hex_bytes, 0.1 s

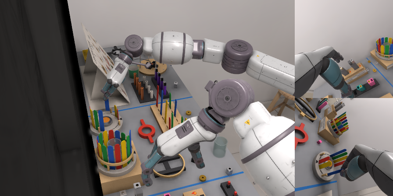R -187 851 1129, -52 85 -7, -23 -22 -95, 0, tips 22 47 153, 26 64 155, 9 55 78. L 65 645 543, 0 100 0, 96 0 27, 119, tips 22 14 152, 30 -130 154, 6 -130 154. Base. Camera 975, 0 61 79, 100 1 0

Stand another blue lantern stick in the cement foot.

81C7FD824800800800FFF800800800800800800800800800800800800800800800000800800800800800800800800800800800800
